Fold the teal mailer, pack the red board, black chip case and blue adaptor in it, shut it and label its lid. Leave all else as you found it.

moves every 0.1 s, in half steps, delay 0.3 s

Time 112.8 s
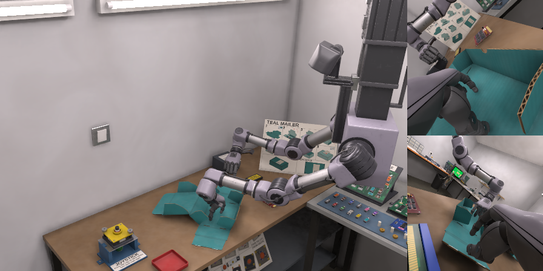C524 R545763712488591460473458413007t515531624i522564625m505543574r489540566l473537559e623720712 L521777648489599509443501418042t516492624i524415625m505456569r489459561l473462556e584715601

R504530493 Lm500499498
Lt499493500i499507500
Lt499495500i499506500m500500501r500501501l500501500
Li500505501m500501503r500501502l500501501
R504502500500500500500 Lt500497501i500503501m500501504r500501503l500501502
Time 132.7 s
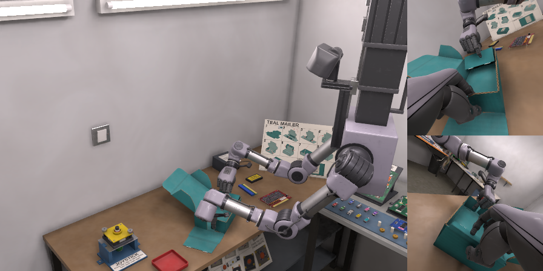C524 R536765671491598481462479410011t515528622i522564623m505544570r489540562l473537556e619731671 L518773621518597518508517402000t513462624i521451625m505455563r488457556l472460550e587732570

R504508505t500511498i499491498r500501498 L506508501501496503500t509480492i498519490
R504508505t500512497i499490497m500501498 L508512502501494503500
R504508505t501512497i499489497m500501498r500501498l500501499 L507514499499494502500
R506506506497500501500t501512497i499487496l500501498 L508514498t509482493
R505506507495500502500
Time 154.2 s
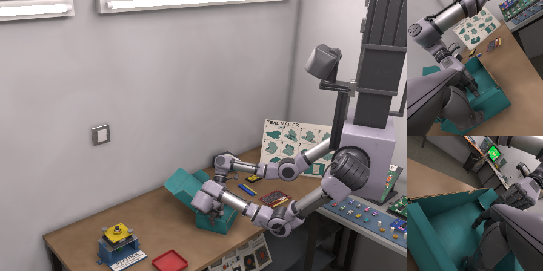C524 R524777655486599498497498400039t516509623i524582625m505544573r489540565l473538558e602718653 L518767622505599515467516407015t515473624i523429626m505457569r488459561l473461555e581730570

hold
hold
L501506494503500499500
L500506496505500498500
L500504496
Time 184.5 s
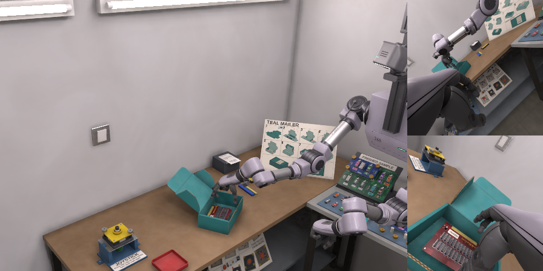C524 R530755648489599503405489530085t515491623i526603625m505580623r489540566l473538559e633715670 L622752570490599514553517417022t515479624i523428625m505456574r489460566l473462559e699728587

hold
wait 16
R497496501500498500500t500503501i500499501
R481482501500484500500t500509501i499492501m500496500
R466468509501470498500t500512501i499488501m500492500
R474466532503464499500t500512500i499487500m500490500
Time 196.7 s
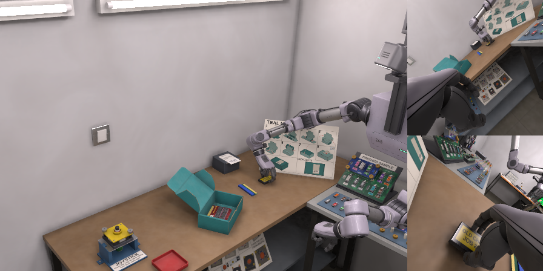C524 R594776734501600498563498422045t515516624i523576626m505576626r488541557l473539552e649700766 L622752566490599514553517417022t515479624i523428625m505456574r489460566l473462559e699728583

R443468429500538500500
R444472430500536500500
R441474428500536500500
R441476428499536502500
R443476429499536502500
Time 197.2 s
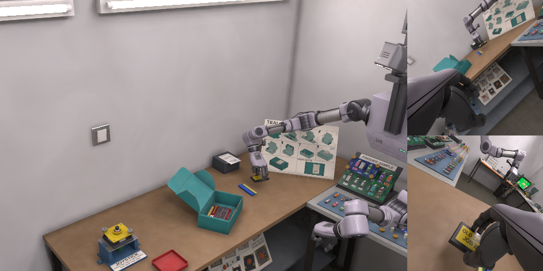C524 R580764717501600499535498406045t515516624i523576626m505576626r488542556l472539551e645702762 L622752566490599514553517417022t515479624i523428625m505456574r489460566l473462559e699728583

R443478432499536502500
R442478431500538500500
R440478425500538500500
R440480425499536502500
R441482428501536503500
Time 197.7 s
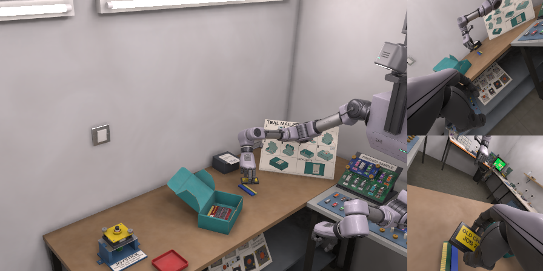C524 R564758698500600498501498400045t515516624i523576626m505576626r488542556l472539551e639713747 L622752566490599514553517417022t515479624i523428625m505456574r489460566l473462559e699728583

R442482431502536501500
R441482428502536501500
R441484428501536503500
R440488425501538503500
R440496425502538501500
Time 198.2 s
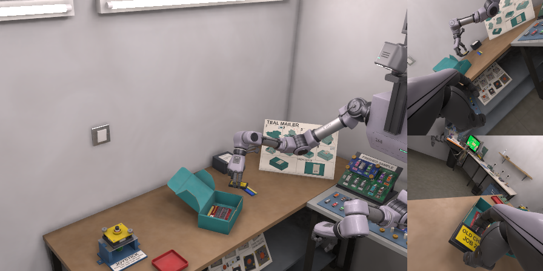C524 R548752678500600498467498406045t515516624i523576626m505576626r488542556l472539551e631719724 L622752566490599514553517417022t515479624i523428625m505456574r489460566l473462559e699728583

R443504429502536501500
R456508447501528503500
R481506476
hold
hold
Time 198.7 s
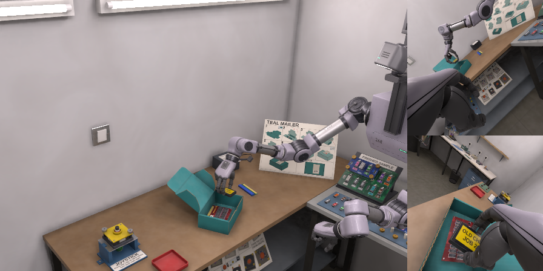C524 R531750658500600498437498423045t515516624i523576626m505576626r488542556l472539551e624715697 L622752566490599514553517417022t515479624i523428625m505456574r489460566l473462559e699728583

hold
hold
R500526500
R500550500
R502564501
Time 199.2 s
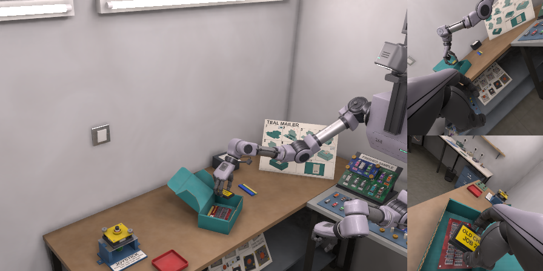C524 R530751657499600498434498425045t515516624i523576626m505576626r488542556l472539551e623714693 L622752566490599514553517417022t515479624i523428625m505456574r489460566l473462559e699728583

R500564500
R500562500
R500552500
R500542500
R500528500
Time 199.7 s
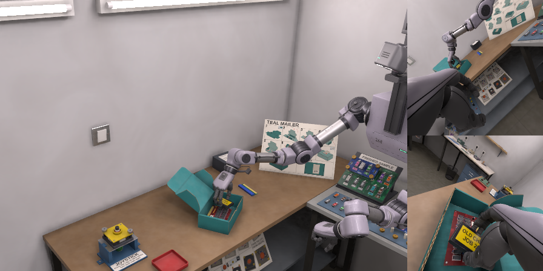C524 R530765657499600498435498424045t515516624i523576626m505576626r488542556l472539551e624715692 L622752566490599514553517417022t515479624i523428625m505456574r489460566l473462559e699728583

R500512500
R500504500
hold
hold
Rt501514498i500493499m500493498r500501500l500501500
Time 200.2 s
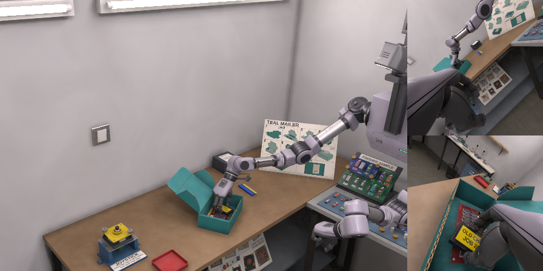C524 R530773657499600498435498424045t515516624i523576626m505576626r488542556l472539551e624714690 L622752566490599514553517417022t515479624i523428625m505456574r489460566l473462559e699728583

Rt500505500i500498500m500498500
Rt500499500i500501500m500501500r500499500l500499500
Rr500499500l500499500
Ri500501500m500501500
Rt500499500i500501500m500501500
Rt500497500i500503500m500503500
Rt500494500i501506500m500506500r500499503l500499502
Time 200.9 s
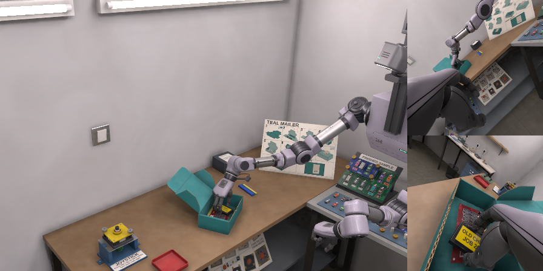C524 R530773657499600498435498424048t515514625i523578626m505578626r488542556l472539551e624714690 L622752566490599514553517417022t515479624i523428625m505456574r489460566l473462559e699728583

Rt500492500i501509500m500509500r500499505l500499504
Rt500494500r500499507l500499506
Rt500497500r500499506l500500506
Ri500501500r500500504l500500504
Rr500500503l500500503
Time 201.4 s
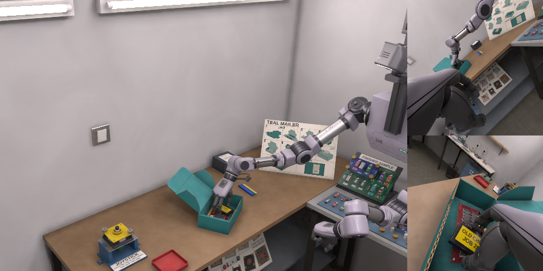C524 R530773657499600498435498424063t515508625i524586626m505585626r489541560l473538554e624714690 L622752566490599514553517417022t515479624i523428625m505456574r489460566l473462559e699728583

hold
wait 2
R500496500
R500472500
R500448500
R500436500
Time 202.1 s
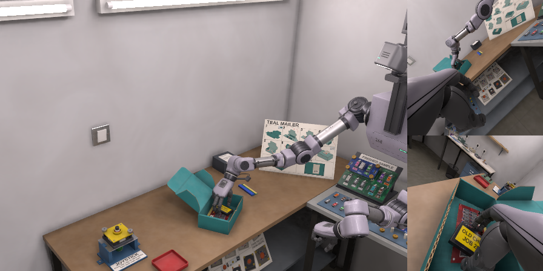C524 R530773657499600498435498424067t515506625i524588626m505588626r489540566l473538560e624714690 L622752566490599514553517417022t515479624i523428625m505456574r489460566l473462559e699728583

R500434500
R500436500
R500440500
R500464500
hold
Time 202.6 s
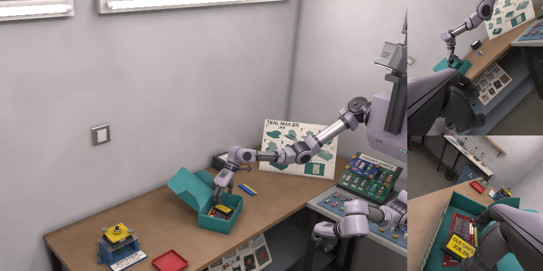C524 R530758657498600499434498424067t515506625i524588626m505588626r489540566l473538560e624715693 L622752566490599514553517417022t515479624i523428625m505456574r489460566l473462559e699728583

hold
hold
R519496537t500501500m500498500
R538496574t501500500i500501500m500499500
R551508592501504498500t501508500i500497500m500496499r500500499l500500499
R553516587499508497500t500501500i500500499m500499500r500499500l500499500
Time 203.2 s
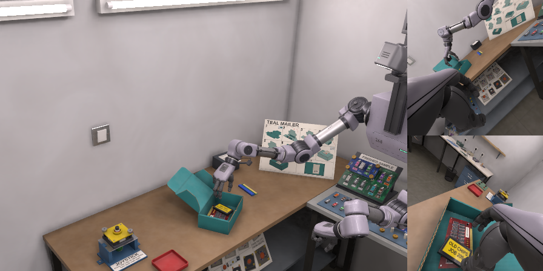C524 R530752657499600499435498424067t515506625i524588626m505588626r489540566l473538560e623714693 L622752566490599514553517417022t515479624i523428625m505456574r489460566l473462559e699728583

R557522585498510499500t500501500i500497500m500499500r500499500
R557524585500514500500t500499500r500500501
R555526584500514500500r500501500
R555528584500514500500
R557530585499516497500
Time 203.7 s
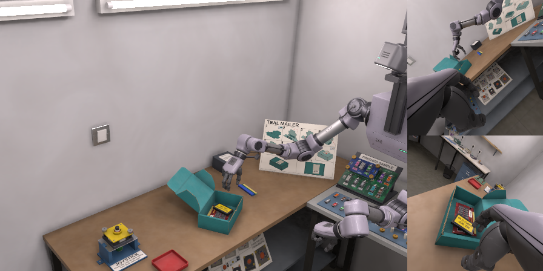C524 R542754677498600499431498427061t515509625i524586625m505585625r489540566l473537559e635725720 L622752566490599514553517417022t515479624i523428625m505456574r489460566l473462559e699728583

R555534579499516497500
R552542573500514500500
R548546564500512500500
R531530539498508499500
hold
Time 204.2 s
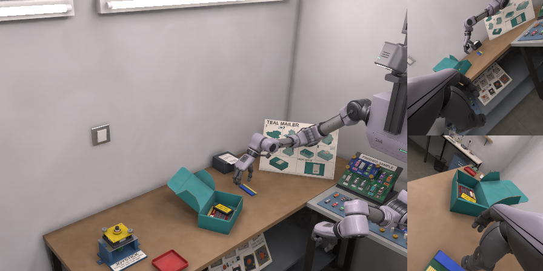C524 R559762702499600499421498439061t515509625i524585626m505585626r489540566l473537560e652718753 L622752566490599514553517417022t515479624i523428625m505456574r489460566l473462559e699728583

hold
hold
R499516497502498501500
R497530494502496501500
R498532492500496500500
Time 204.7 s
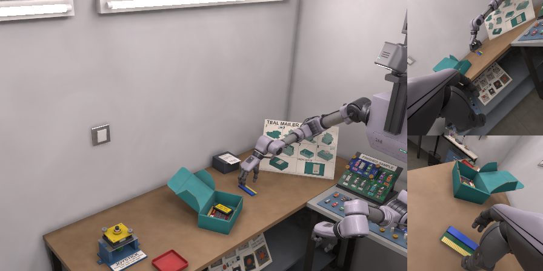C524 R566768710498600498417498444061t515509625i524585626m505585626r489540566l473537560e658710764 L622752566490599514553517417022t515479624i523428625m505456574r489460566l473462559e699728583

R499526497
R499522502
R500520500
R500512500
hold
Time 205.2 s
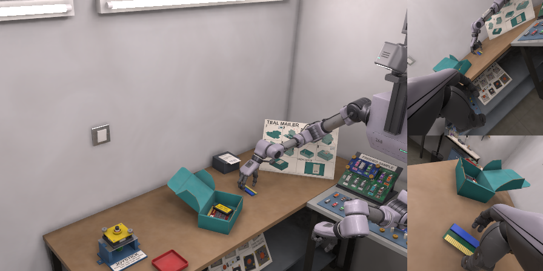C524 R565775709498600499418498442061t515509625i524585626m505585626r489540566l473537560e659717759 L622752566490599514553517417022t515479624i523428625m505456574r489460566l473462559e699728583

hold
hold
Rt500501500i500499500m500498500
Rt500504500i500496500m500495500
Rt500508500i499492500m500491500
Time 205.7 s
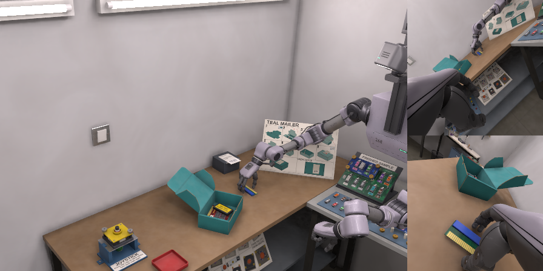C524 R565777709498600499418498442061t515509625i524585626m505585626r489540566l473537560e659719757 L622752566490599514553517417022t515479624i523428625m505456574r489460566l473462559e699728583

Rt500510500i499490500m500490500
Rt500511500i499489500m500489500
Rt500510500i499489500m500489500
Rt500510500i499494500m500494500
Rt500501499i500498499m500499499
Rt500506498i500495498m500496498r500500498l500501499
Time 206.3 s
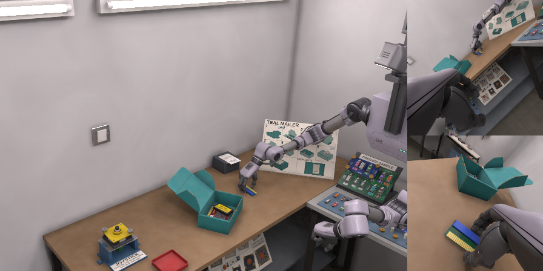C524 R565777709498600499418498442039t515519625i523574626m505573626r489540566l473537560e659719757 L622752566490599514553517417022t515479624i523428625m505456574r489460566l473462559e699728583

Rt501510497i499492498m500493497r500500497l500500497
Rt501511498
Rm500495499r500500497l500500497
Rt500506499m500496500r500500497l500500498
Ri500495499l500500498
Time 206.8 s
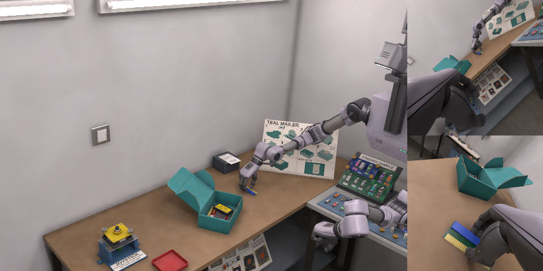C524 R565777709498600499418498442027t515525624i522567625m505567625r489540565l473538559e659719757 L622752566490599514553517417022t515479624i523428625m505456574r489460566l473462559e699728583

Rt500505499i500495499m500496499r500500497l500500498
Rt500505499m500496499l500501498
Rr500501497l500501498
R502502501t500503500i500496500m500497500l500501498
R502492501t500501500i500497500m500498500r500501498
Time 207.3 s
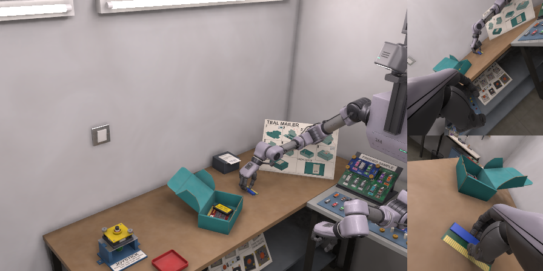C524 R565777709498600499418498442015t515533623i522563624m505562624r489540560l473537555e659719757 L622752566490599514553517417022t515479624i523428625m505456574r489460566l473462559e699728583

R499478497500498500500t500499500i500499500m500499500r500501500l500501499
R483452473500492500500t500501500i500498500m500499500r500500501l500501501
R463432446500484500500t500496502i500504501m500504501r500498508l500499507
R452432429500482500500r500498508
R459448437500484500500i500504500
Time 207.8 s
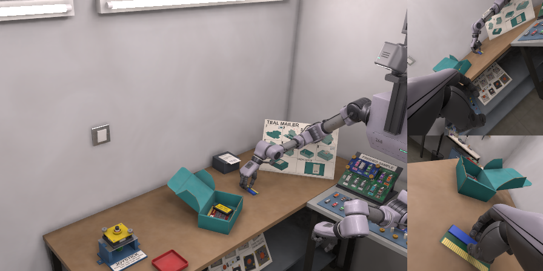C524 R565775709498600499419498442012t515533623i522560625m505560624r488542557l473539552e659717759 L622752566490599514553517417022t515479624i523428625m505456574r489460566l473462559e699728583

R481476467t500499500m500502500r500500503l500500502
R497496494
hold
hold
hold
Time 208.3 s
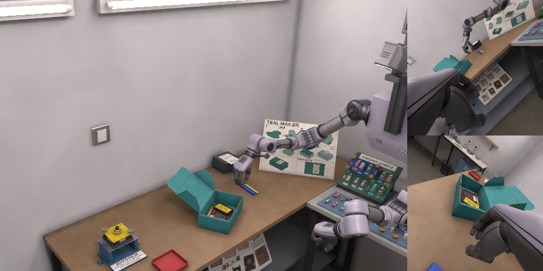C524 R556761695498600499427498432020t515529625i522564625m505564625r489540565l473538559e648722746 L621752566490599514553517417022t515479624i523428625m505456574r489460566l473462559e699728583

R500500500 B505500506
B515499518
B523498527
B521499524
hold
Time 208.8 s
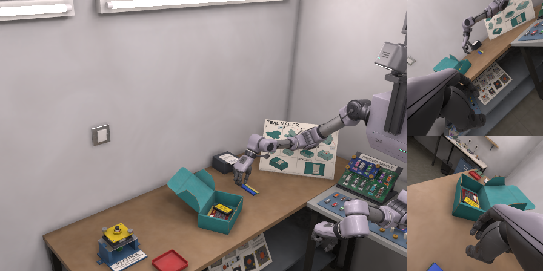C524 R556761695498600499427498432021t515529625i522565625m505565625r489540566l473538559e647722745 L622752566490599514554517417022t515479624i523428625m505456574r489460566l473462559e699728583

hold
hold
hold
hold
hold
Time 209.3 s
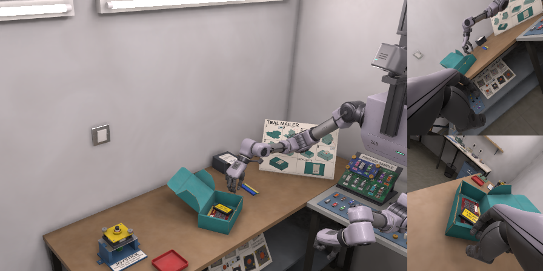C524 R547761680499600499431498427021t515529625i522565625m505565625r489540566l473538559e635722736 L621752555490599514559517421022t515479624i523428625m505456574r489460566l473462559e697728577

hold
hold
R524496506
R549494515500498500500t500496500i500504500m500504500
R560494518t500493500i501507500m500507500
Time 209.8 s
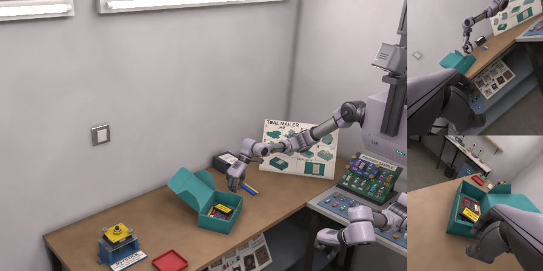C524 R547761681498600499431498427021t515529625i522565625m505565625r489540566l473538559e636722736 L621752556490599513559517421022t515479624i523428625m505456574r489460566l473462559e697728578

R555492516t500490500i501510500m500510500
R532496508498498499500t500489500i501511500m500511500
R511500501t500489500i501511500m500511500
R501500498t500490500i501510500m500510500
Rm500506500
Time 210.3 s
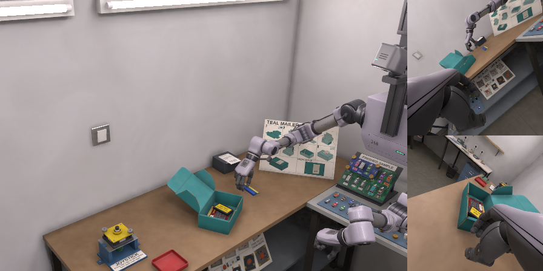C524 R559759684498600499432498427034t515522625i523571625m505572625r489540566l473538559e641713751 L621752556490599514559517421022t515479624i523428625m505456574r489460566l473462559e697728578

hold
hold
B502500496
B507499483
B515498465
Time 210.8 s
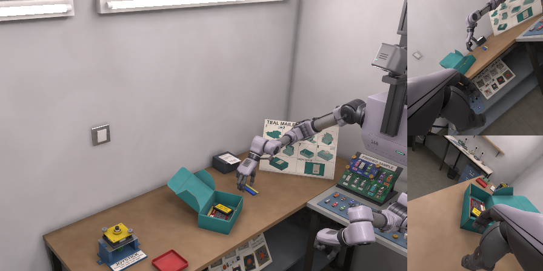C524 R560759684498600498432498426060t515510625i524585625m505585625r489540566l473538559e641711753 L621752556490599513559517421022t515479624i523428625m505456574r489460566l473462559e697728578

B522497450
B525496443
B523497447
B518498460
B510499477
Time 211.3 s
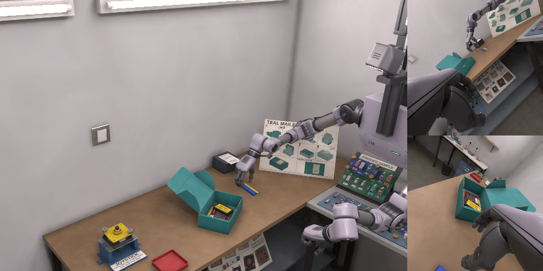C524 R558759696498600498426498433060t515509625i524585625m505585625r489540566l473538559e646711757 L607752563491599514551517416022t515479624i523428625m505456574r489460566l473462559e685728578

hold
hold
hold
hold
hold
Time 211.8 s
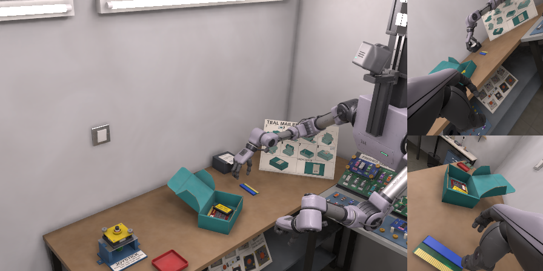C524 R557759713498600499418497443060t515509625i524585625m505585625r489540566l473538559e652711763 L588752574493599515540517410022t515479624i523428625m505456574r489460566l473462559e668728580

hold
R504504500
R520520497
R539536496
R549544497500502500500
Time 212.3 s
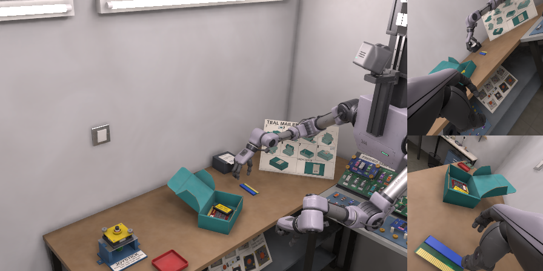C524 R558759712498600499418498443060t515509625i524585625m505585625r489540566l473538559e652711762 L590752574493599515540517410022t515479624i523428625m505456574r489460566l473462559e668728579

R547542498
R527526496
hold
hold
hold
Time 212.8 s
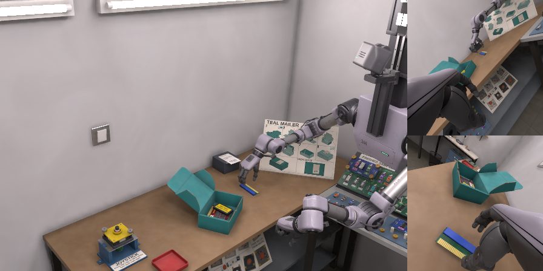C524 R567768712498600499418498443060t515509625i524585625m505585625r489540566l473538559e660713764 L590752574493599515540517410022t515479624i523428625m505456574r489460566l473462559e668728579

R498516499498498499500
R497530496498496499500
R498530495500496500500
R499524497
R500524500
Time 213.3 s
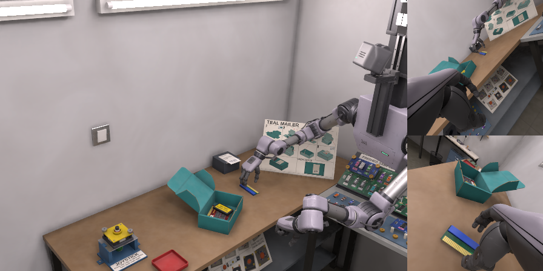C524 R568769711498600499418498443060t515509625i524585625m505585625r489540566l473538559e661715763 L590752574493599515540517410022t515479624i523428625m505456574r489460566l473462559e668728579

R499520502
R500512500
hold
hold
hold
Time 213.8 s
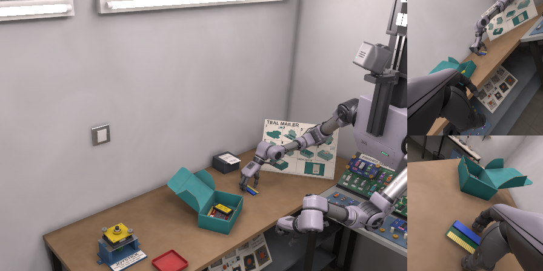C524 R568777711498600498419498441060t515509625i524585625m505585625r489540566l473538559e662721757 L590752574493599515540517410022t515479624i523428625m505456574r489460566l473462559e668728579

Rt500504500i500496500m500496500
Rt500507500i499493500m500493500
Rt500511500i499490500m500490500
Rt500512500i499489500m500489500
Rt500511500i499489500m500489500
Rt500511500i499490500m500495500
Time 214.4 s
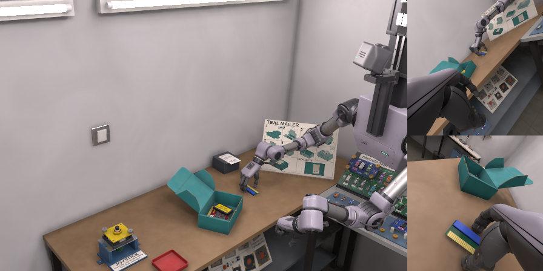C524 R568778711499600499419498441055t515510625i523580625m505580625r489540566l473538559e662722757 L590752574493599515540517410022t515479624i523428625m505456574r489460566l473462559e668728579

Rt500511500i500495500m500495500
Rt500503499i500499500m500499500
Rt501505498i500498499m500497499r500500499l500500499
Rt501508498i500496499m500497499r500500497l500500497
Ri500497499
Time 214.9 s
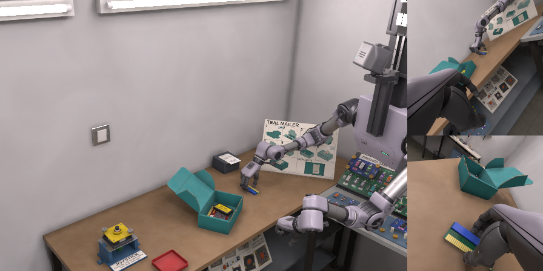C524 R568777711499600499419498441036t515517625i522568626m505569625r489540566l473538559e662721757 L590752574493599515540517410022t515479624i523428625m505456574r489460566l473462559e668728579

Rt500508499i500496499m500496499r500500497
Rt500507499i500496499m500496499r500500497l500500498
Rt500509499m500496499r500500497l500500498
Rt501510499i500495500m500495499r500500497l500500498
Rt501511498i500495499r500501497l500501498
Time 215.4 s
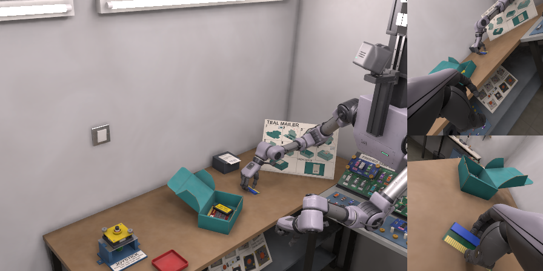C524 R568778711498600499419498441029t515521624i522565625m505565625r489540563l473538556e662722757 L590752574493599515540517410022t515479624i523428625m505456574r489460566l473462559e668728579

Rt501512498i500494499m500495499l500501498
R500498500m500494499r500501498l500501498
R500486500m500494498r500501498l500501498
R495460493500496500500
R486426479500492500500
